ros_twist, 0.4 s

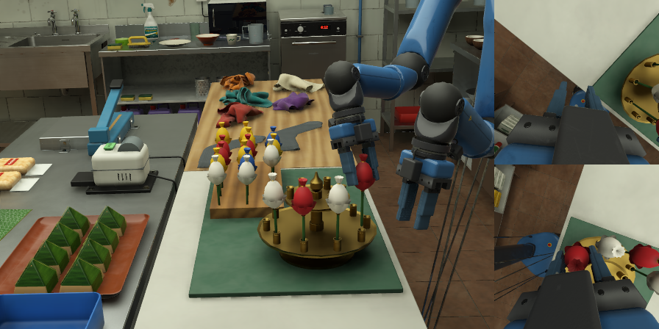R 397 299 225, -17 34 -92, 87 50 2, 47. L 333 502 218, 21 12 -97, 50 -87 0, 38. Base. Camera 605 1625 738, 3 -94 -34, -100 -2 -4

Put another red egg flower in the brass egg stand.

right_twist: {linear: {x: -0.001, y: -0.001, z: -0.050}, angular: {x: 0.03, y: -0.01, z: 0.00}}
right_gripper: {position: 0.041}
left_twist: {linear: {x: 0.000, y: 0.000, z: 0.000}, angular: {x: 0.00, y: 0.00, z: 0.00}}
left_gripper: {position: 0.038}
cmd_vel: {linear: {x: 0.000, y: 0.000}, angular: {z: 0.000}}
